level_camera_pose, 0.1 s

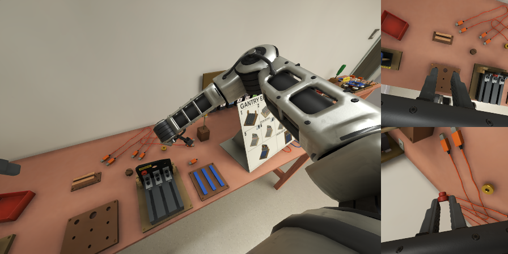R -84 402 449, -4 66 75, -27 71 -65, 17. L -370 226 131, -15 93 35, 91 0 41, 25. Base. Camera 536, 0 64 76, 100 0 0
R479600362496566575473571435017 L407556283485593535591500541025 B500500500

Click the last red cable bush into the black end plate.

R480597350493570571511571430000
